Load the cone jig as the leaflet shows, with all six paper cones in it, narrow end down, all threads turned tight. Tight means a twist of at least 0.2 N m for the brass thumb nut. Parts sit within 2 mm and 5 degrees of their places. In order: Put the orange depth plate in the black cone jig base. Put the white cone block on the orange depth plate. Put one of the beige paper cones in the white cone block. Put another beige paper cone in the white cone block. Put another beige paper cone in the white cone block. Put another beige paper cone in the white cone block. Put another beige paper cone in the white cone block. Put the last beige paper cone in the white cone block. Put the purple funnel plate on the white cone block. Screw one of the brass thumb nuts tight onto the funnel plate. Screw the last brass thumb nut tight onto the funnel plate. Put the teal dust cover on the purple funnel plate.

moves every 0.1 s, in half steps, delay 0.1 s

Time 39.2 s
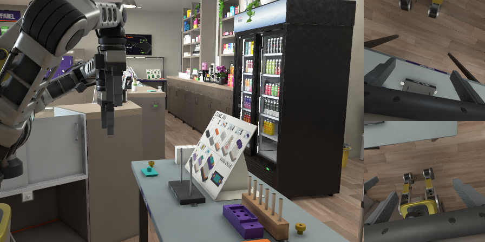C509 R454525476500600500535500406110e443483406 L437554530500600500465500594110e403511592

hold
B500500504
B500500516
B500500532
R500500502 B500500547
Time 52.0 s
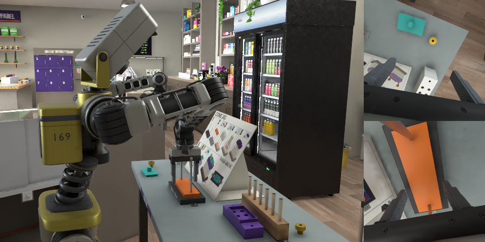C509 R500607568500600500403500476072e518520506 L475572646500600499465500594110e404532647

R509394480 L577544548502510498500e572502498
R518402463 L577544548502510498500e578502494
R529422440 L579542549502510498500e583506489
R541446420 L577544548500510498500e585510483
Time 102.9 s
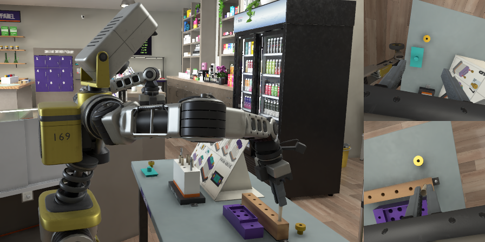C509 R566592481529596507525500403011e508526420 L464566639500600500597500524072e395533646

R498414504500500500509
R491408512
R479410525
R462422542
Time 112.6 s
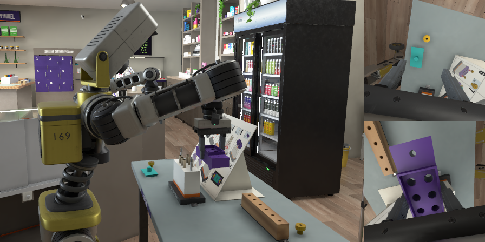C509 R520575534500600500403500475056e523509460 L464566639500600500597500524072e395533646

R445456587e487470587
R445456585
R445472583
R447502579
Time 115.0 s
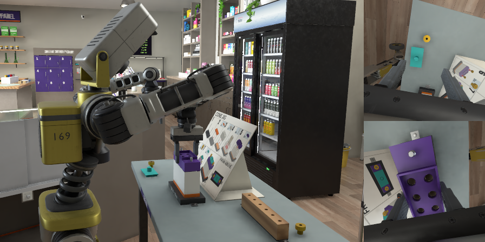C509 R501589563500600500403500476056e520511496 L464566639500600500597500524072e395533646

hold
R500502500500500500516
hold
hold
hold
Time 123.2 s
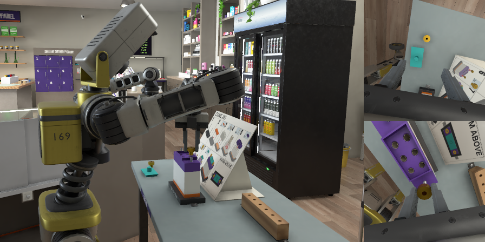C509 R505574546500600500600500499027e525513477 L464566639500600500597500524072e395533646

R500506500500488500500
R500510500500490500500
R500514500500494500500
R500518500
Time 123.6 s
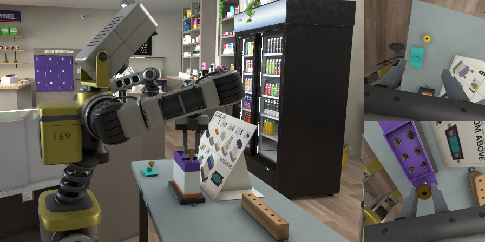C509 R505576546500600500600500507027e526515477 L464566639500600500597500524072e395533646

R500520500500506500500
R500514500500546500500
R498504500500588500500
R498504500500606500500e494480502
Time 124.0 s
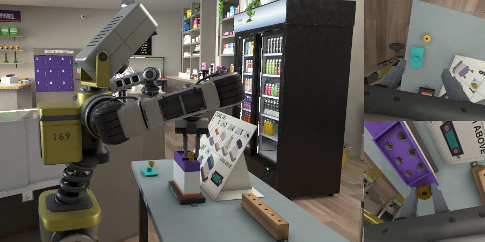C509 R506579546500600500599500484027e526516477 L464566639500600500597500524072e395533646

R498504500500610500500
R498504500500612500500
R498504500500612500500e492482504
R498504500498612500500
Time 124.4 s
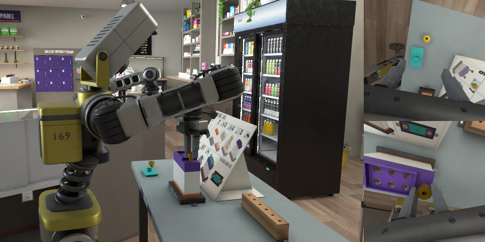C509 R506579546500600500556500417027e525512477 L464566639500600500597500524072e395533646

R498504500498612500500e490476507
R498504500500612500500
R498504500500612500500
R498504502498610500500e487474509
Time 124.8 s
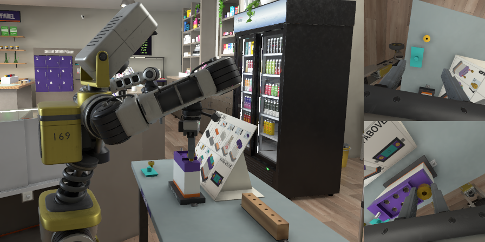C509 R506579546500600500478500403027e523507477 L464566639500600500597500524072e395533646

R498504502498610500500
R498504502498612500500
R498504502500612500500e483474509
R498504502500612500500
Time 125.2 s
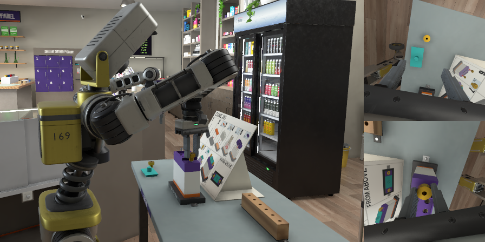C509 R506579546500600500414500450027e520502479 L464566639500600500597500524072e395533646

R498504502500612500500
R498504502500612500500e477468513
R498504502500612500500
R498504502500612500500
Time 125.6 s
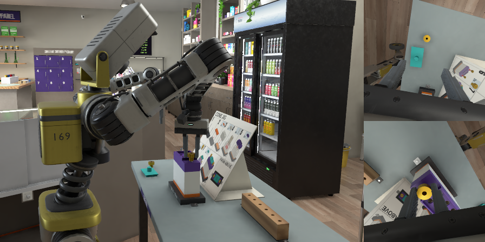C509 R506579546500600500404500529027e516495480 L464566639500600500597500524072e395533646

R498504502500612500500
R498504502498612500500
R498504502498612500500e465466522
R498504502500612500500
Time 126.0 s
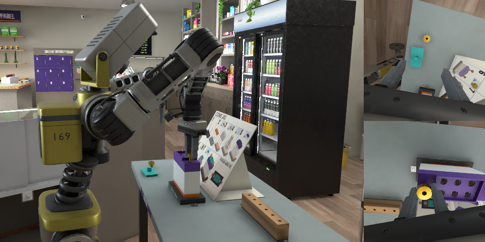C509 R506579546500600500456500590027e511489483 L464566639500600500597500524072e395533646

R498504502500612500500
R498504502498612500500
R498504502498612500500
R498504502500610500500e469480522
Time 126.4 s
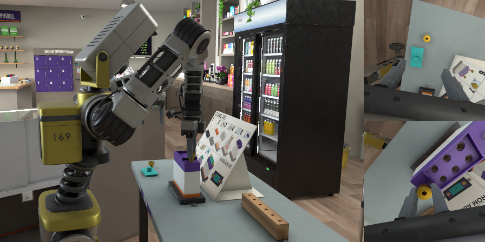C509 R506579546500600500536500593027e503482487 L464566639500600500597500524072e395533646

R498504502500604500500
R498504502500566500500e483490515
R498504502500526500500
hold
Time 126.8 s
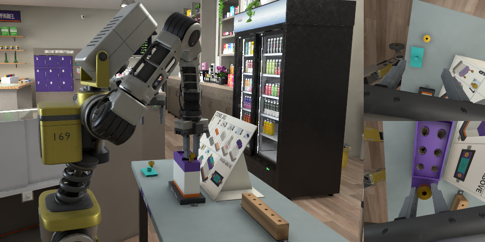C509 R506579546500600500582500557027e497478490 L464566639500600500597500524072e395533646

hold
R498504502500454500510
R498504502500410500500
R502502500500394500500
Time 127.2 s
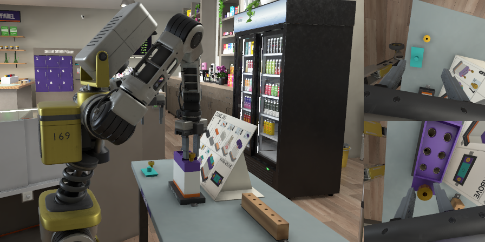C509 R505579546500600500568500573037e498479490 L463566639500600500597500524072e395533646

R502500500500394500500
R500500500500392500500
R500500500500392500500
R500500500500392500500
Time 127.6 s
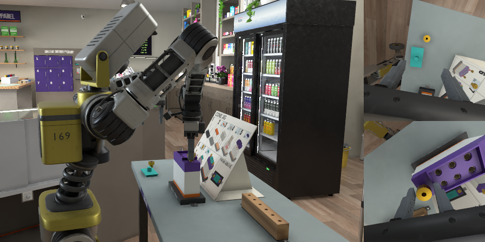C509 R505580546500600500494500600037e507486485 L464566639500600500597500524072e395533646

R500500500500394500500
R500500500500394500500
R500500500500392502500e523528489
R500500500500392502500
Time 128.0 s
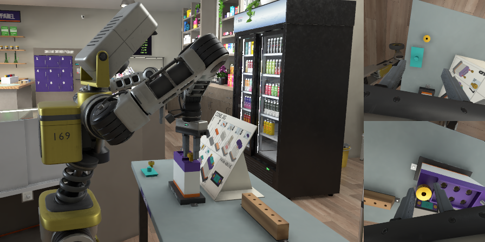C509 R505579546500600500424500565037e514493481 L464566639500600500597500524072e395533646

R500500500500392500500
R500500500500392500500
R500500500500392500500
R500500500500394500500e512524493
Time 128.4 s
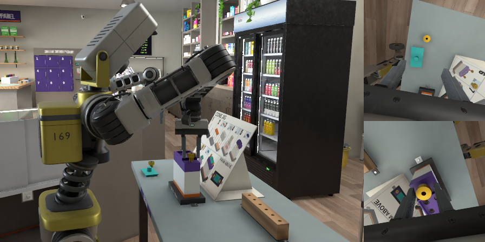C509 R505579546500600499400500490037e519499480 L464566639500600500597500524072e395533646

R500500500500394502500
R500500500500392502500
R500500500500392500500e512522497
R500502500500392500500
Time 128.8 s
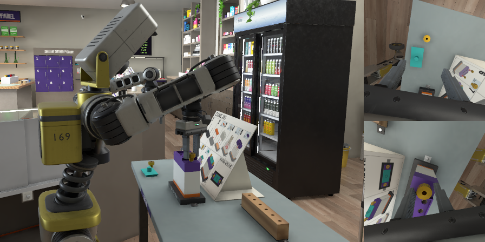C509 R506579546500600500438500422037e522505478 L464566639500600500597500524072e395534646

R500500500500392500500e508518498
R500500500500392500500
R500500500500392502500
R500500500500392502500e508520498
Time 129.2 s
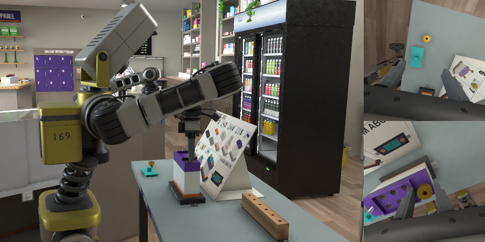C509 R505579546500600500514500401037e524510477 L464566639500600500597500524072e395533646

R500500500500392500500
R500500500500392500500
R500500500500400500500
R500500500500438500500
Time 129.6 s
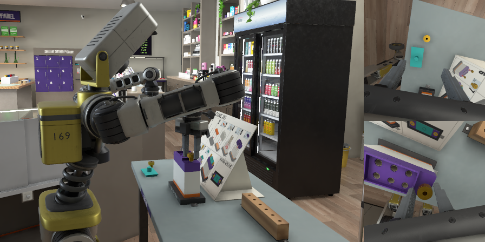C509 R506579546500600500580500441037e526514477 L464566639500600500597500524072e395533646

R500502500500484500482e498496502
R500500500500542500500
R500500500500586500500
R498500500500606500500
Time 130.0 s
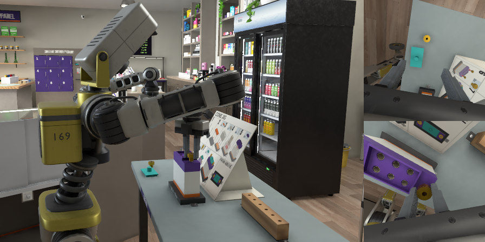C509 R506579546500600500578500437027e526515477 L464566639500600500597500524072e395533646

R498500500500608500500e492478504
R498500500500608500500
R498498500500608500500
R498498500498610500500e490476505
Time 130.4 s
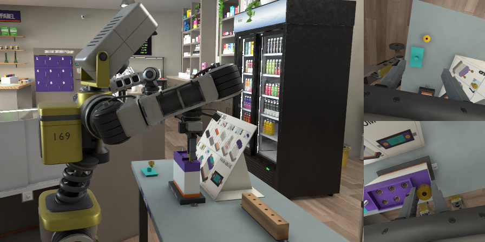C509 R506579546500600500509500400027e524511477 L464566639500600500597500524072e395533646

R498498502498610500500
R498498502500608498500
R498498502500608498500e488474505
R498498502500608500500
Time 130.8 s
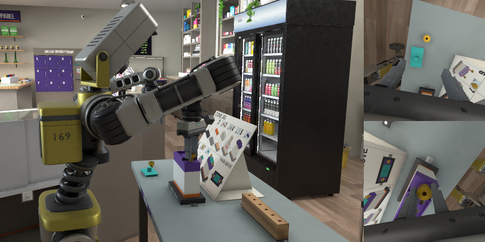C509 R506579546500600500434500425027e522506478 L464566639500600500597500524072e395533646

R498498502500608500500e486472503
R498498502500608500500
R498498502500610500500
R498498502500610500500e479468509
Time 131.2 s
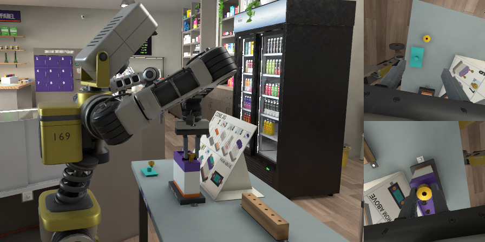C509 R506580546500600500400500496027e519501479 L464566639500600500597500524072e395533646

R498498502500608498500
R498498502500608498500
R498498502500608500500
R498498502500608500500e471466514
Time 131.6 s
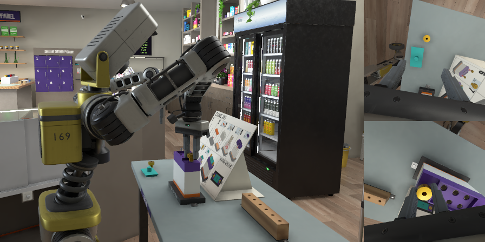C509 R506580546500600500429500570027e515494481 L464566639500600500597500524072e395533646

R498498502500608500500
R498498502500608500500
R498498502500608500500
R498498502498608500500
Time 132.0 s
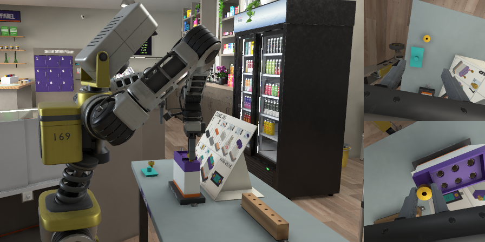C509 R506580546500600500501500600027e509488484 L464566639500600500597500524072e395533646

R498498502498610500500
R498498502500610498500
R498498502500608498500
R498496502500608500500
